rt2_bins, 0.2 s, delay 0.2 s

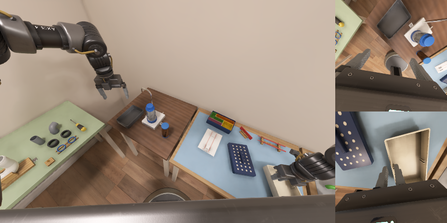R 225 -552 76, 0 -1 -100, -21 -98 1, 18. L 600 261 310, 0 0 -100, 0 -100 0, 110. Base. Camera 128 -3 714, 66 -2 -75, -4 -100 0

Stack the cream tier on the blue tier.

0 128 127 120 129 127 128 213 128 128 128 128 128 128 0 128 128 128
